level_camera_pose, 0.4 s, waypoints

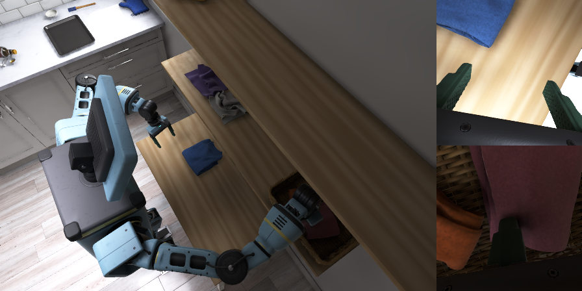R 319 1052 295, 25 97 -2, 46 -14 -88, 0. L -294 1282 779, 29 92 -27, -68 0 -73, 90. Base. Camera 2236, -1 87 50, 100 1 0
R580763324525597498546486412000 L427821445529592473432500427090 B500500500

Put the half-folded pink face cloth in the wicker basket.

R580759323525597498546487412015 L427821445528592473432499427090 B499500500
